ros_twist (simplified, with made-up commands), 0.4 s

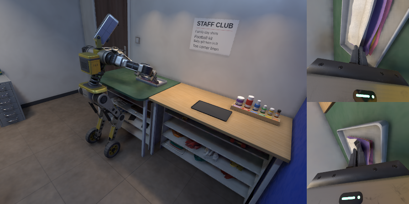R 497 -345 859, 72 -4 -70, -70 4 -72, 2. L 508 -140 858, 72 -4 -69, -69 3 -72, 2. Base. Camera -845 -1287 1451, 72 51 -47, 61 -79 6

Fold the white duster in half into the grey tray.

right_twist: {linear: {x: -0.009, y: 0.001, z: -0.008}, angular: {x: 0.00, y: 0.00, z: 0.00}}
right_gripper: {position: 0.000}
left_twist: {linear: {x: -0.010, y: -0.001, z: -0.009}, angular: {x: 0.00, y: 0.00, z: 0.00}}
left_gripper: {position: 0.000}
cmd_vel: {linear: {x: 0.000, y: 0.000}, angular: {z: 0.000}}
